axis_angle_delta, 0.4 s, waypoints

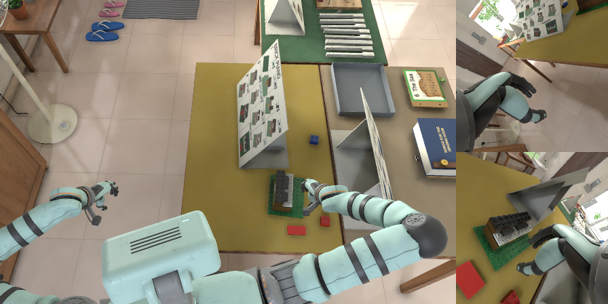R 359 -431 892, -4 1 -100, 100 2 -4, 43, tips 13 12 104, 17 67 105, 3 68 105. L 447 201 959, 0 0 -100, -82 57 0, 39, tips 12 -13 104, 18 -65 105, 3 -65 105. Base. Camera -76 -69 2014, 50 -10 -86, -20 -98 0

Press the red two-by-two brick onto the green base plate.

right position: -6.5 -6.2 -5.7; rotation: -0.05 -0.08 -1.00 21.0; gripper: 4.5; thumb: 0.0 -0.1 0.0; index: 0.0 0.1 0.0; middle: 0.0 0.0 0.0
left position: 0.0 0.0 0.0; gripper: 3.9; thumb: 0.0 0.0 0.0; index: 0.0 -0.1 0.0; middle: 0.0 -0.1 0.0
base: 0.0 0.0 0.0
